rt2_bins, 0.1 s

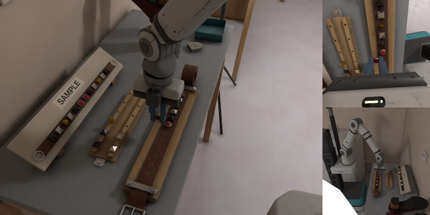R 453 -249 64, 1 -1 -100, -100 10 -1, 15. Camera 329 241 586, 17 -70 -70, -97 -24 1

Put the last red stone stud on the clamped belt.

0 124 131 124 128 128 128 255
